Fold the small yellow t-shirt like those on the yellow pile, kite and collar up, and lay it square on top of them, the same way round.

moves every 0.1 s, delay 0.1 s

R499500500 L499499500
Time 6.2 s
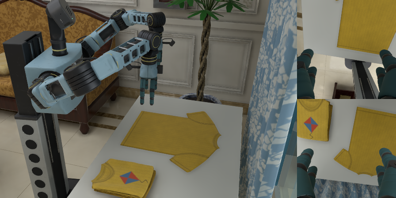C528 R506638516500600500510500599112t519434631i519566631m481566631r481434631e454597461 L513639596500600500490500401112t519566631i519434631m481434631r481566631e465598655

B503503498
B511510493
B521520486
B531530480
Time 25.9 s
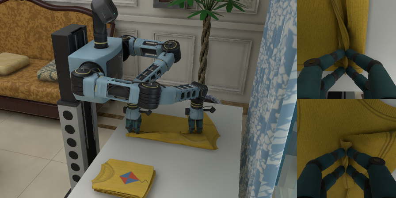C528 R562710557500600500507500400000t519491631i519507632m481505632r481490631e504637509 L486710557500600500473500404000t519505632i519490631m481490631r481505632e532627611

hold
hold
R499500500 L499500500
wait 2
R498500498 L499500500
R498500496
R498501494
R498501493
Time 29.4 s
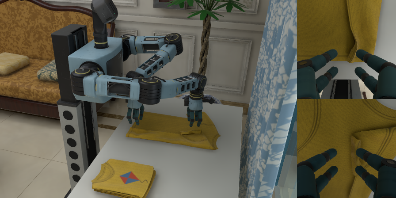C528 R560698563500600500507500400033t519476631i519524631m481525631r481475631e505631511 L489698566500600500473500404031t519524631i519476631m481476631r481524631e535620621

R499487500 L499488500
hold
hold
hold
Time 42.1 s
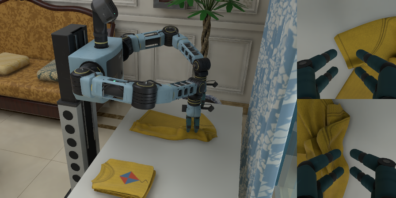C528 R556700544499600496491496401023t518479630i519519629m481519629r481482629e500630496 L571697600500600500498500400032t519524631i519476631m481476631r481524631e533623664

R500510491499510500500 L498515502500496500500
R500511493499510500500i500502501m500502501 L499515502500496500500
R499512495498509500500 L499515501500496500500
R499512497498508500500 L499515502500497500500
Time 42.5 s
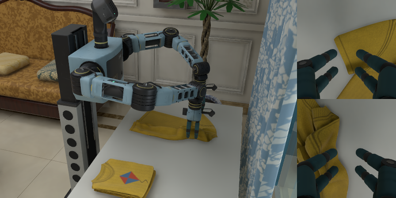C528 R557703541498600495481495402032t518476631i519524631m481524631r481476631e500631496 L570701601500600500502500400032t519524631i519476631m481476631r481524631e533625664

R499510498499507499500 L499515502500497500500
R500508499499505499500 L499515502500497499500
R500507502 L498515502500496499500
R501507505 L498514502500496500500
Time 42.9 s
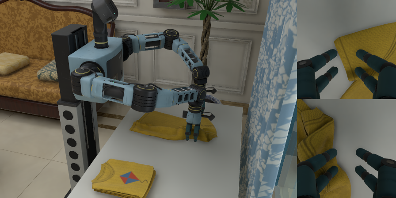C528 R557707541498600493473493404032t518476631i519524631m481524631r481476631e500633497 L570708602500600500506500400032t519524631i519476631m481476631r481524631e533628664

R501507507 L499513501499497500500e501504497
R500508506 L499511501500497500500e501502497
R500509504 L499508501
R500509503 L499505500
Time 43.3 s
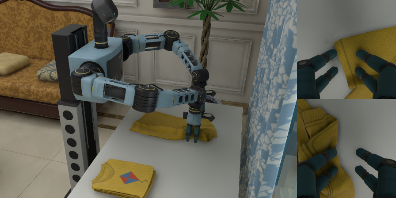C528 R557710543498600493473493404032t518476631i519524631m481524631r481476631e501635499 L570712602500600500510500400032t519524631i519476631m481476631r481524631e533629663

R500506502 L499503500
R499503501
Rt500499500
Rr500499501 L499501500500500500500
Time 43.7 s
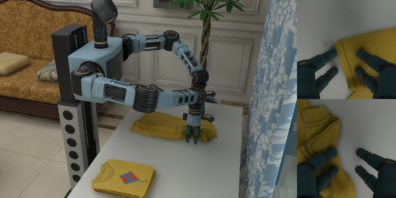C528 R557711544498600493473493404032t518476631i519524631m481524631r481476631e502635500 L570712602500600500510500401032t519524631i519476631m481476631r481524631e533629663

hold
Lr500501500
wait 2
R499501498
R499501497 Lt500500501
R499501494t500498501 L500501501r500501501
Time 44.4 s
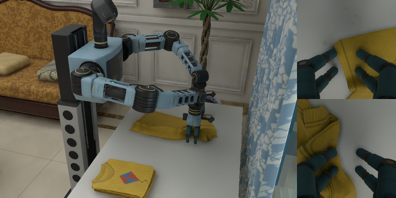C528 R557711543498600493473493404033t518476631i519524631m481524631r481476631e501635500 L570712602500600500510500401032t519524631i519476631m481476631r481524631e533629663

R500501492
R500501489r500499500 L501501502
R500501488 L501501502
R500501487t501501500 L501501503
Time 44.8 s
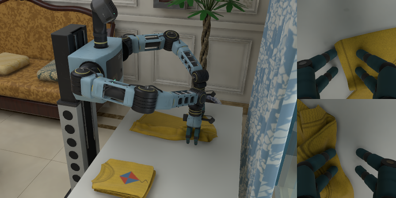C528 R558711541499600494473493404034t518474632i519524631m481524631r481475631e501635498 L571712603500600500510499400032t519524632i519476631m481476631r481525631e533629664

R500501487 L501501503
R500501487
R499501487t500501500r500501500 L501501502t500500499
R499501487 L501501503
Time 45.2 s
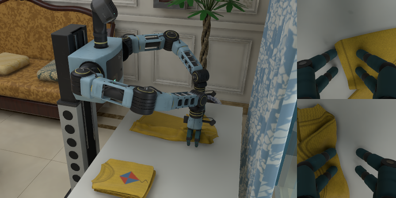C528 R558711536499600494473493404033t519475632i519524631m481524631r481475631e500635496 L571712603500600499510499400032t519524632i519476631m481476631r481525631e533629664

R499501487 L501501503
R500501487t499501499 L501501503r500499500
R500500487r500501500 L501501503
R500500487 L501501503
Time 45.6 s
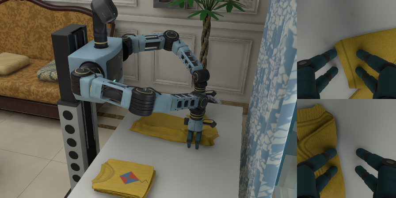C528 R558711533499600494473493404033t519476631i519524631m481524631r481475631e499635494 L572712604500600500510500400032t519525631i519476631m481476631r481525631e533629664

R500500487 L501501502
R499500488r500501500 L501501502r500499499
R499500489 L501501502
R499501492t500500501r500502500 L501501502
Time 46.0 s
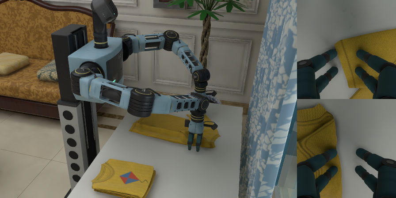C528 R558711528498600493473493404032t518476631i519524631m481524631r481475631e498635491 L572712605500600500510500400032t519524631i519476631m481476631r481524631e533629664

R500501494 Lt500499501
hold
Lr500500501
Rt501500500
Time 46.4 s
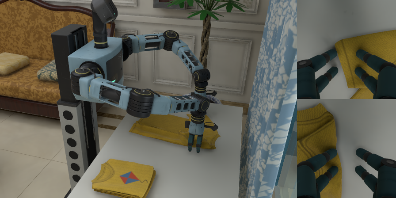C528 R558711527498600493473493404032t519476631i519524631m481524631r481476631e497635491 L573712605500600500510500400032t518524631i519476631m481476631r481524631e533629665

hold
Rt501499500
Lr500501500
Rt500499500
Rr500500501
R499500499r500500501
R500500498r500499500
R501501496 Lt500500499
R502501495r500500499
R502501495t499499500
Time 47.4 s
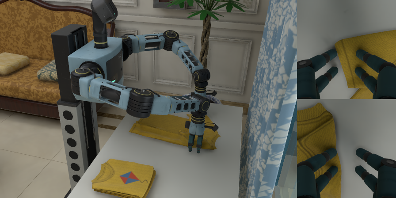C528 R559711526498600493473493404033t519476631i519524631m481524631r481475631e497635491 L573712605500600500510500400032t518524631i519476631m481476631r481524631e533629665

R502500495
R502500495
R501500495
Rt500501500 Lt500500501r500501501
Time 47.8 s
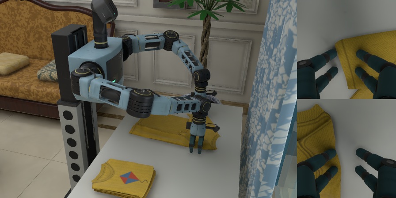C528 R560711524498600493473493404034t518475631i519524631m481524631r481475631e497635491 L573712605500600500510500400032t518524630i519476631m481476631r481524631e533629665

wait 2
Rt501501500
Rr500501501
hold
R500499500
R500496500
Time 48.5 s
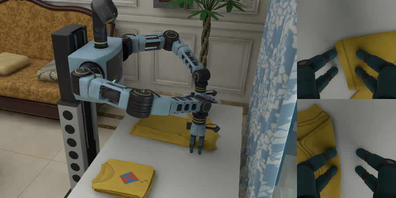C528 R560711524498600493473493404033t519476631i519524631m481524631r481475632e497635491 L573712605500600500510500400032t518524631i519476631m481476631r481524631e533629665

R500492500r500501500
R499490500
R497489500 L499501501t501501500r500502500
R494489501500501500500r500500499
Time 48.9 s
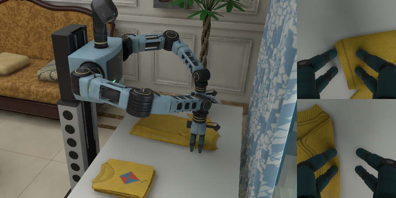C528 R560708524498600493473493404032t519476631i519524631m481524631r481476632e497634490 L573712605500600500510500400032t519524631i519476631m481476631r481524631e533629665

R490488503
R485486506
R480483507
R474480509500501500500
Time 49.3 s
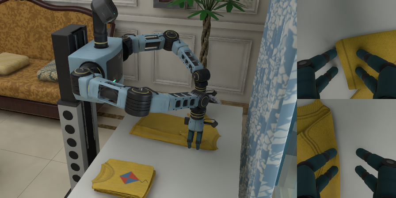C528 R556704525499600493472493404032t519476631i519524631m481524631r481476631e495631487 L573712605500600500510500400032t519525631i519476631m481476631r481525631e533629665

R469480511 Lt499500500r500501500
R466479513500502501500
R464481514
R463483515e490489489
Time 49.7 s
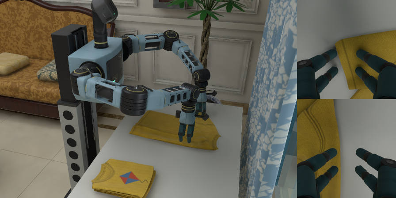C528 R545697529499600493470493405032t519476631i519524631m481524631r481476631e491627482 L573712605500600500510500400032t518525631i519476631m481476631r481525631e533629665

R462487516500501501500e492490492
R461490517500502501500e492491492
R460493517 Lr500500501
R460495518
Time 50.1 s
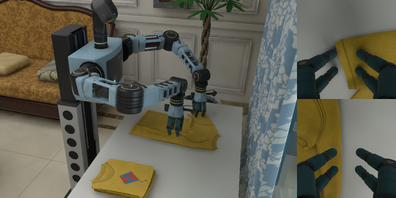C528 R534693534499600493469493405032t519476631i519524631m481524631r481476631e488624479 L573712605500600500510500401032t518525631i519476631m481476631r481525631e533629665

R460498518501501501500
R459501519 Lt500499500
R459504520500502500500
R458507521
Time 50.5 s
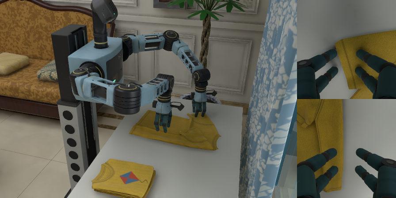C528 R518693541499600493468493406032t519476631i519524631m481524631r481476631e487623477 L573712605500600500510500401032t518524631i519476631m481476631r481524631e533629665

R457510521500502501500
R457513522
R456516522501501501500e510505511
R457518522500501500500e513508514
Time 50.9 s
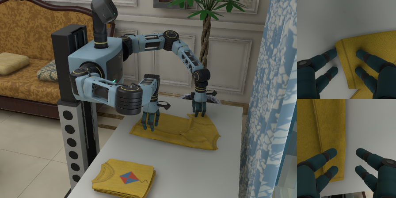C528 R506696547499600493466493406032t519476631i519524631m481524631r481476631e488625478 L573712605500600500510500401032t518524631i519476631m481476631r481524631e533629665

R460519521e514511515 Lt501500500
R464518519500501501500e514513516 Lr500500499
R471515515501501501500
R477512512
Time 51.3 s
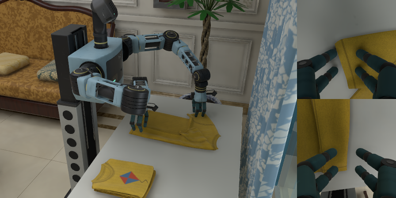C528 R491703555498600493465493407032t519476631i519524631m481524631r481476631e494629485 L573712605500600500510500401032t519524631i519476631m481476631r481524631e533629665

R484509508501501500500
hold
R496502502 Lt500501500
Lt499501500r500500501
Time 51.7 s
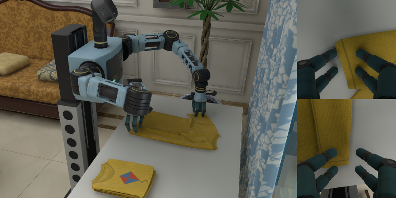C528 R487706557498600493464493407032t519476631i519524631m481524631r481476631e495631487 L573712605500600500510500400032t519524631i519476631m481476631r481524630e533629664

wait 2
R499502498
R499505497 Lt500500501
R499507496
R500509496
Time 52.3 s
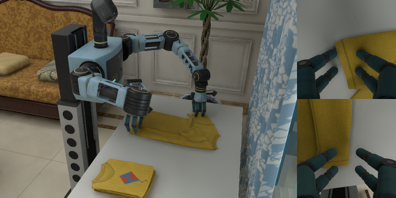C528 R487707556498600494464493407032t519476631i519524631m481524631r481476631e495631487 L573712605500600500510500401032t518524631i519476631m481476631r481524631e533629665

R500509495
R500510495
R500508495
R499507496
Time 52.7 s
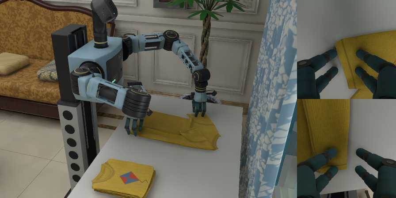C528 R487710555498600494464493407032t519476631i519524631m481524631r481476631e494633485 L573712605500600500510500401032t518524631i519476631m481476631r481524631e533629665

hold
hold
R500501499
Rt499500500
Lt501501499
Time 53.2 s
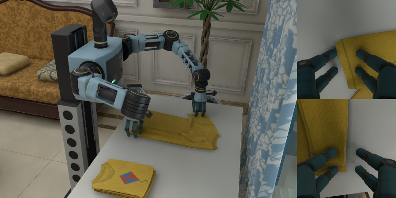C528 R488711554498600494464493407032t519476631i519524631m481524631r481476631e493633485 L573712605500600500510500401032t518524631i519476631m481476631r481524631e533629665

Rr500499501
Rt500499500
R498500499499499500500
R497500497
R496501495500498500500
R495501493500497500500 Lt499499501
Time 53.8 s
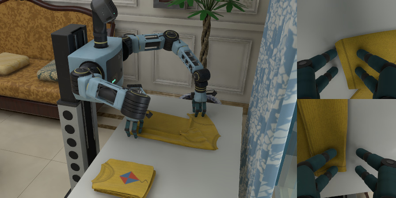C528 R487711553498600493465493407033t518475631i519524631m481524631r481475631e493633485 L573712605500600500510500401033t519525630i519476631m481476631r481524631e533629664

R494501493500497500500
R494501493500497500500t500501500
R494501493499497501500
R494501492499497501500
